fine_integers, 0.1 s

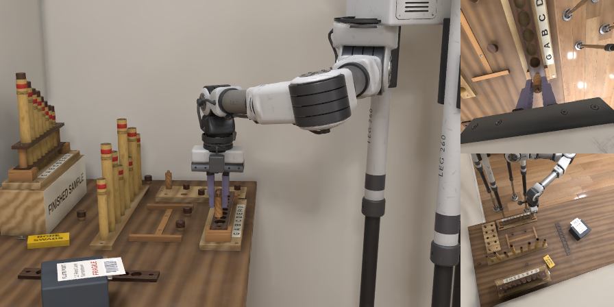R 543 -65 850, 0 -1 -100, -94 34 -1, 17. Base. Camera 898 1299 1308, -26 -93 -24, -96 27 -1
54347,-6487,85046,18084,-25649,150,1701,0,0,0

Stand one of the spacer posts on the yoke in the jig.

54375,-6286,84756,18108,-25691,78,1358,3,17,1
